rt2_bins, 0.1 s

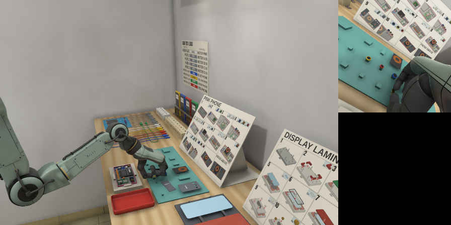R 515 286 13, 3 1 -100, 97 25 3, 0, tips 22 42 129, 24 70 131, 8 52 86, -13 48 76. Camera 619 -724 603, -3 96 -29, 100 1 -5

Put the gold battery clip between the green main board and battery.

0 128 128 131 128 128 128 254 128 128 128 128 128 128 128 128 128 128 129 127
